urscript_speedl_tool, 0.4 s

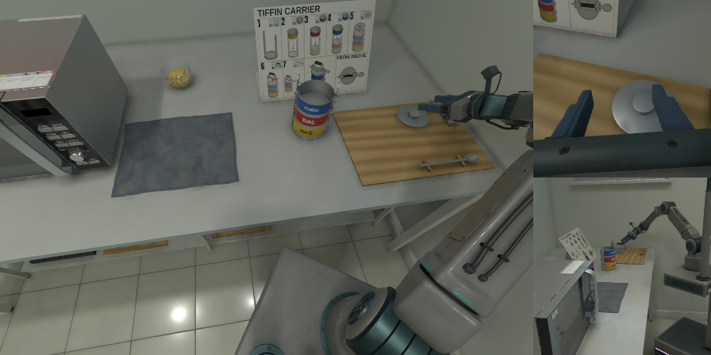R 518 530 608, -41 55 73, 87 0 49, 64. Base. Camera 649, 0 85 53, 100 0 0

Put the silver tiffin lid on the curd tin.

speedl(in_tool([-0.034, 0.064, 0.000, -0.01, 0.01, 0.01]), a=5)
rq_move(106)
set_base([0.000, 0.000, 0.000])
